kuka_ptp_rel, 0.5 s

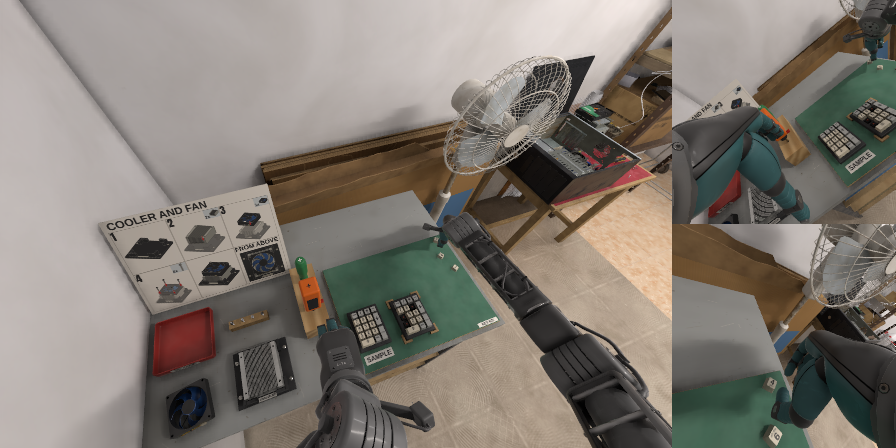R joints 30 38 -29 65 15 -58 55, 632 -477 38, 0 -1 -100, 78 -63 0, 10, tips 17 29 106, 17 65 108, 6 43 74, -10 40 66. L joints 7 -5 -60 130 -31 -115 42, 314 -52 248, 0 0 -100, -100 0 0, 96, tips 15 12 123, 21 -106 124, 4 -106 125, -13 -107 122. Torso joints 574. Base. Camera 231 -17 799, 57 -14 -81, -23 -97 0

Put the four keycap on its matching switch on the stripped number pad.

R: PTP_REL {A1 0.73, A2 -0.93, A3 -0.37, A4 -2.05, A5 -0.35, A6 1.29, A7 -0.45}
R: GRIP(9.6)
